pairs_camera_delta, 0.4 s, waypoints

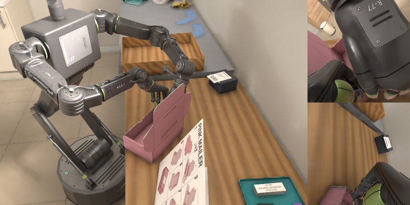R 33 16 1219, 24 90 36, 62 -43 66, 0, tips 10 31 122, 20 37 120, 4 49 124, -13 51 121, -28 53 109. L 88 49 1176, 15 72 68, 63 -60 49, 0, tips 15 -42 124, 21 -50 125, 5 -47 123, -12 -51 122, -28 -53 109. Base. Camera 1639, -3 -78 -62

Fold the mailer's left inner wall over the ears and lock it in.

R: position x=-3 y=+17 z=+9 rotation rx=-0.1 ry=-0.5 rz=+0.9 grip=+1 thumb thumb_x=+2 thumb_y=+3 thumb_z=+0 index index_x=+4 index_y=+15 index_z=+5 middle middle_x=+0 middle_y=+0 middle_z=+0 ring ring_x=+0 ring_y=+1 ring_z=+1 little little_x=+0 little_y=+1 little_z=+0 | L: position x=+1 y=-6 z=-2 rotation rx=-2.9 ry=-2.6 rz=+3.8 thumb thumb_x=+2 thumb_y=-12 thumb_z=-4 index index_x=-1 index_y=+5 index_z=-2 middle middle_x=+0 middle_y=-1 middle_z=+1 ring ring_x=+0 ring_y=+1 ring_z=-1 little little_x=+0 little_y=+0 little_z=+0 | base forward=+0 left=+0 turn_left=+0.0
